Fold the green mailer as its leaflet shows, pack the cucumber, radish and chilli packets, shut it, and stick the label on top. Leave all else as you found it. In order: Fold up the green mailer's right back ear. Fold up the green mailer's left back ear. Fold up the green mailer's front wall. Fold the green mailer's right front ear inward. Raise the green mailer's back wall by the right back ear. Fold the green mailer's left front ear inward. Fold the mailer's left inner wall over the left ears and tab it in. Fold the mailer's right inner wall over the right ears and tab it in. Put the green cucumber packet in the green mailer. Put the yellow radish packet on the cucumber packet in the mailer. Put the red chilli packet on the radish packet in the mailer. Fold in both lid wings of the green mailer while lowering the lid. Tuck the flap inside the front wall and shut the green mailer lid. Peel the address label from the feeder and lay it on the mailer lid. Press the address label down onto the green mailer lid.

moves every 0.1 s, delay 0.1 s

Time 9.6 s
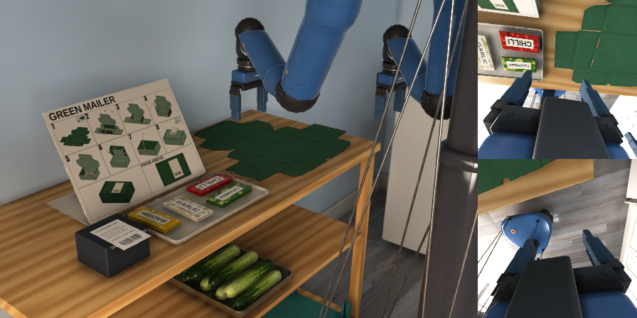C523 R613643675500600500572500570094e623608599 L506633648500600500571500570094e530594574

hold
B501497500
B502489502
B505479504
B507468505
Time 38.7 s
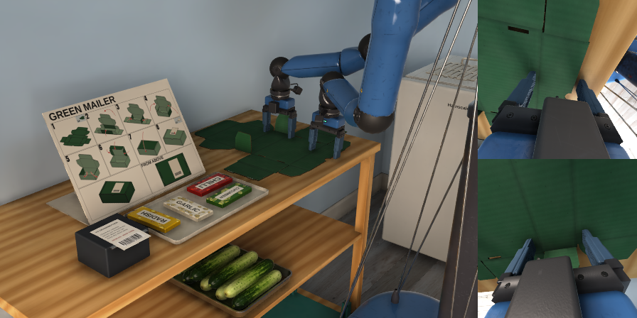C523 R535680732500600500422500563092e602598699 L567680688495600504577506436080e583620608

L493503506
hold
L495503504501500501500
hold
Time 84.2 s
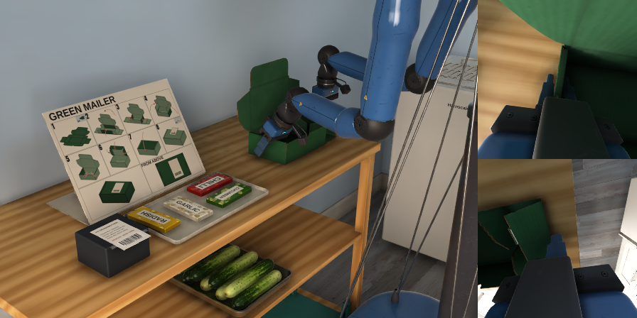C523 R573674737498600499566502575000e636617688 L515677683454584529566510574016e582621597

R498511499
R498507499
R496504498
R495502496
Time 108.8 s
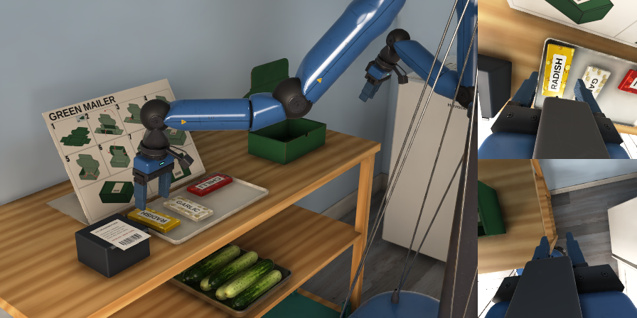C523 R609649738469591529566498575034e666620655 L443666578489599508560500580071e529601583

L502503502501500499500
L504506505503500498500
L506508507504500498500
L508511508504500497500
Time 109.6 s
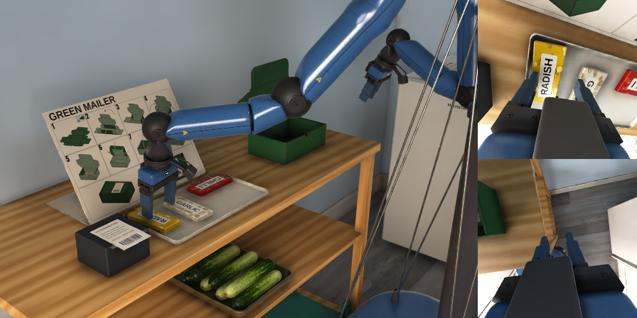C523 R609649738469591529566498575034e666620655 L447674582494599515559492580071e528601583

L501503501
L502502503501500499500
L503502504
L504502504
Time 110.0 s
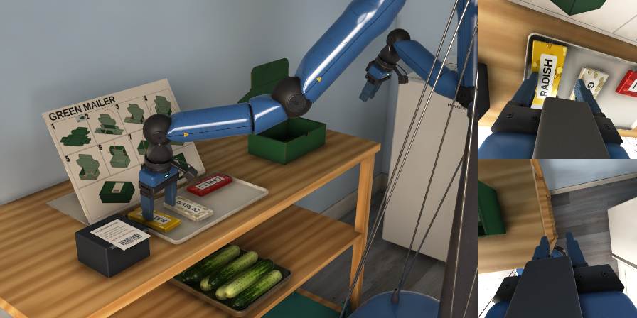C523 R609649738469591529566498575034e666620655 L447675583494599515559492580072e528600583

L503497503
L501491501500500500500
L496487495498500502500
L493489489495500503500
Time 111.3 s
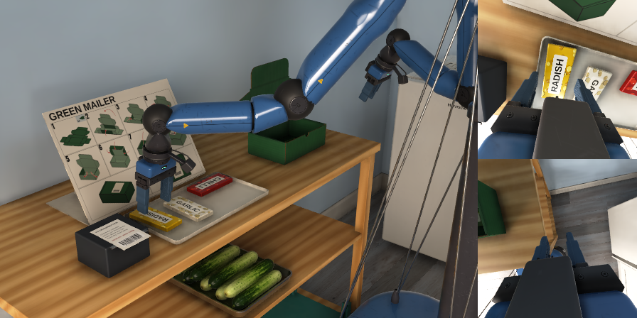C523 R609649738469591529566498575034e666620655 L445670579489599508560500580071e530602583

L500517500
L500515500
L500511500
L500505500
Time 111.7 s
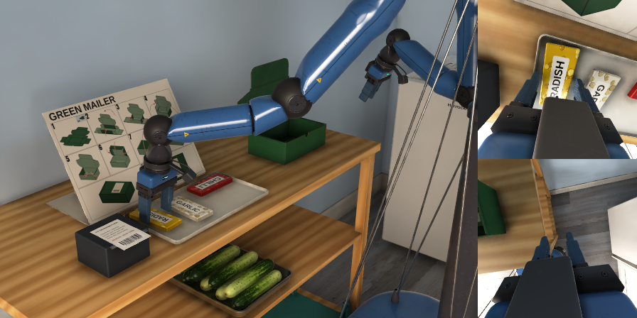C523 R609649738469591529566498575034e666620655 L445677579489599508560500580066e529601583

hold
hold
L500500500500500500488
hold
L500500500
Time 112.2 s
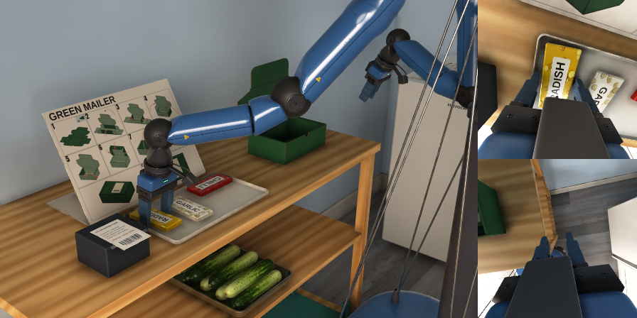C523 R609649738469591529566498575034e666620655 L445678579489599508560500580066e528600583

hold
hold
hold
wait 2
L500485500
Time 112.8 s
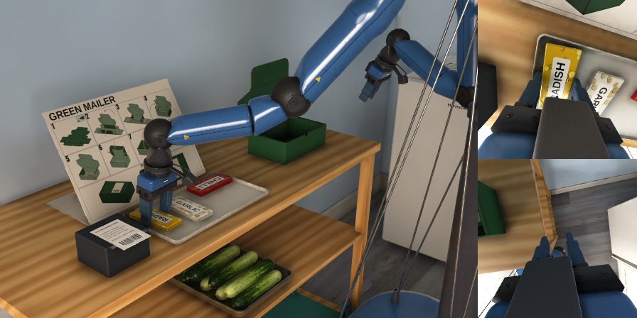C523 R609649738469591529566498575034e666620655 L445678579489599508560500580057e528600583

L502471504500502500500
L512469523499508500500
L524474543498515500500
L532481553497519500500
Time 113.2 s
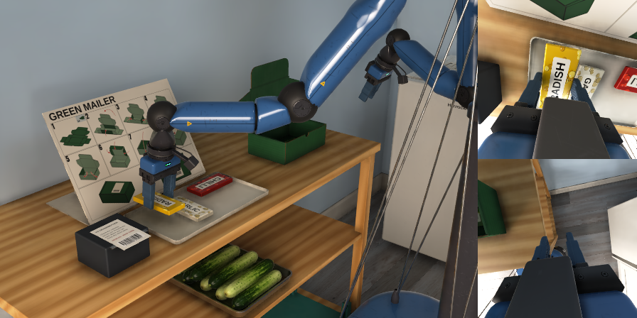C523 R609649738469591529566498575034e666620655 L448668586490599508566501575057e532604585

L537489556497520500500
L540493555497521500500
L542493553498522500500
L544493551499521500500
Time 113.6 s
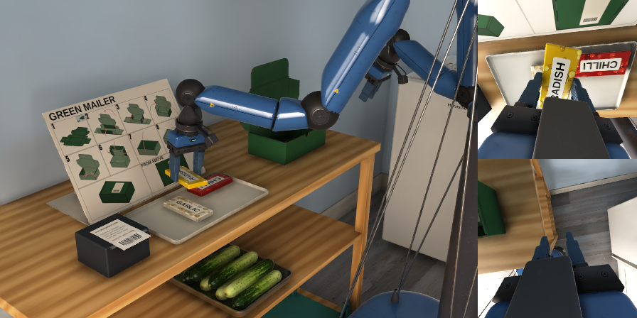C523 R609649738469591529566498575034e666620655 L465662610491599506586505551057e547612594

L546492550499521500500
L547491549500521501500
L547490549501521501500
L547490549502521501500
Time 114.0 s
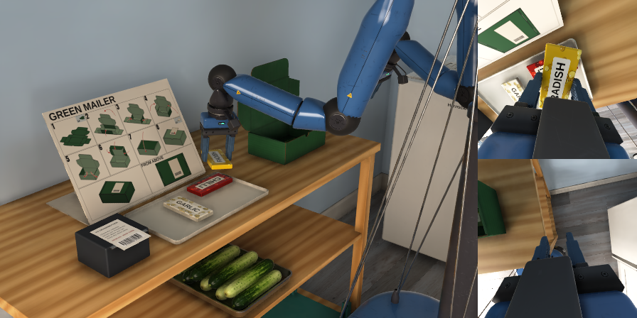C523 R609649738469591529566498575034e666620655 L488658634492599508598507518057e564618599

L546490550503521501500
L544490551504520500500
L543491553504520500500
L542493554504520499500
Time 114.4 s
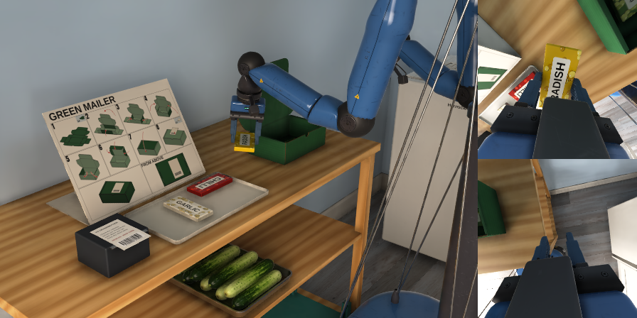C523 R609649738469591529566498575034e666620655 L505654653493599514599508492057e570619600

L541496555503520498500
L540499556502521498500
L540502556501521498500
L540507555499521497500
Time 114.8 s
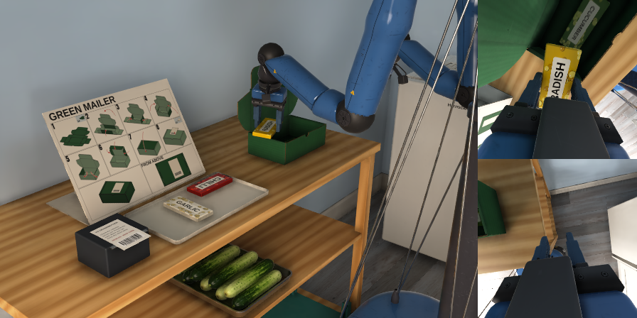C523 R609649738469591529566498575034e666620655 L523653676500598518592506462057e572619606

L540509553497521497500
L533509542497518497500
L524507529497514498500
L513504515498508499500
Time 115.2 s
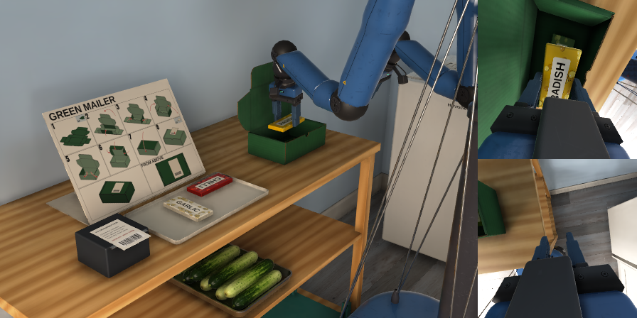C523 R609649738469591529566498575034e666620655 L539657696509599512578501437057e570615619

L504501505
L501499500501500500500
hold
L500500500
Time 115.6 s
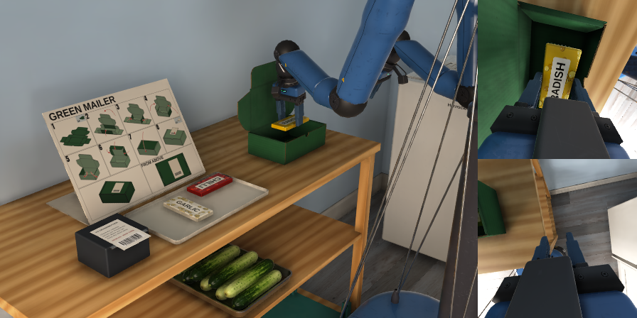C523 R609649738469591529566498575034e666620655 L541657699509599510575500434057e570614622

L500501501
L499505501
L499511500
L499519500500499500500
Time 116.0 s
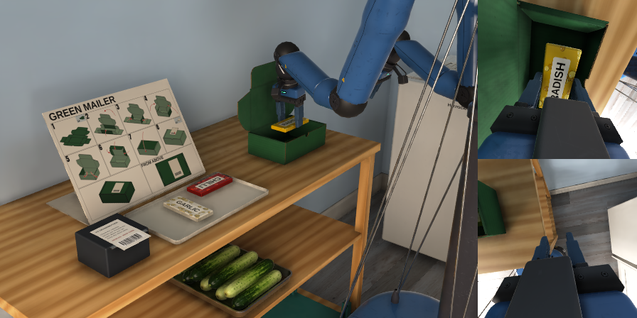C523 R609649738469591529566498575034e666620655 L541659699509599510575500434057e570614622

L499524501
L499526501500499500500
L499525501
L500521500
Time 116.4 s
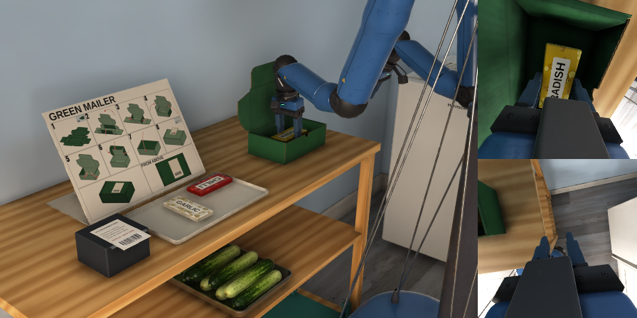C523 R609649738469591529566498575034e666620655 L540670699509599510576500435057e570614622

L500514500500500500509
L500507500
hold
hold
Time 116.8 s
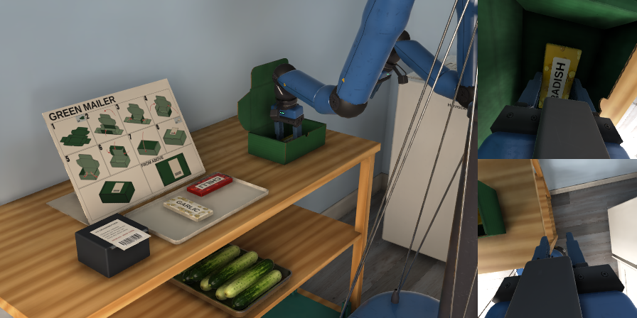C523 R609649738469591529566498575034e666620655 L540675699509599510576500435060e570614622

hold
hold
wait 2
L501486499
L500470498
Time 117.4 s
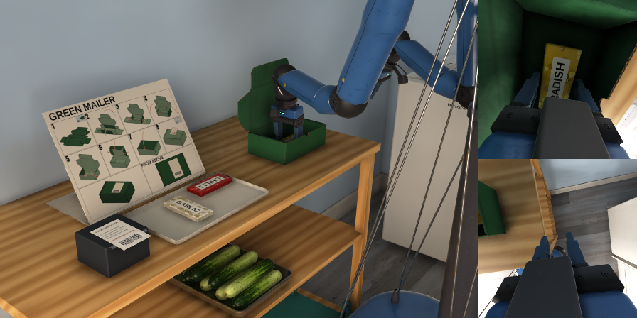C523 R609649738469591529566498575034e666620655 L540675699509599510576499435066e570614621

L498457492501500501500
L494451482502500503505
L484464464503500505500
L474481449503500507500
